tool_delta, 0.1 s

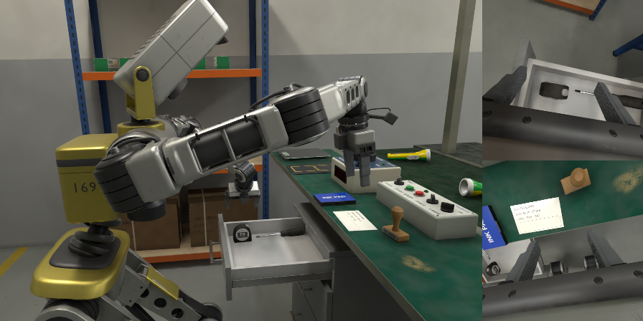R 278 253 808, 13 99 2, 12 0 -99, 71. L -8 509 1279, -7 82 57, 99 -1 12, 101. Camera 1150, -1 25 97, 100 2 0

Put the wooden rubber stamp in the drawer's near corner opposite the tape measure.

R535524523500508500500 L530499483500500500500
